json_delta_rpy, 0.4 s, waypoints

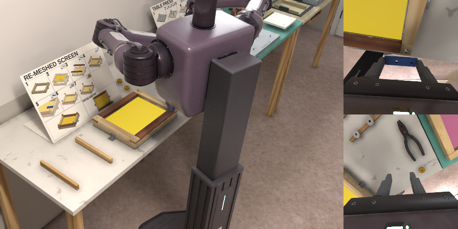R 468 -359 165, 0 0 -100, -25 -97 0, 42. L 295 -132 89, -25 -8 -97, 32 -95 0, 75. Base. Camera -779 837 1131, 59 -53 -61, -62 -78 7

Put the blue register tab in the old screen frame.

{"right": {"position": {"x": 0.1, "y": 1.0, "z": 0.3}, "rotation": {"roll": -0.1, "pitch": 0.0, "yaw": 0.0}}, "left": {"position": {"x": 5.0, "y": -20.7, "z": -6.5}, "rotation": {"roll": -0.5, "pitch": -0.1, "yaw": -3.5}, "grip": 0.59}, "base": {"forward": 0.1, "left": 0.0, "turn_left": 0.0}}
